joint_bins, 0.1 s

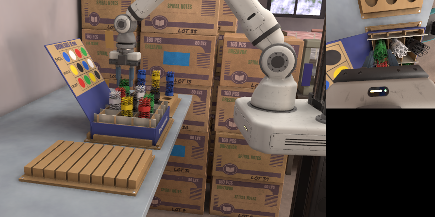R joints 18 34 99 0 47 82, 582 -172 149, 0 0 -100, -98 18 0, 38. Torso joints 544. Base. Camera 458 1178 447, -2 -96 -28, -100 1 4

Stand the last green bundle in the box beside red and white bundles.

128 130 128 128 126 128 80 128 128 128 128
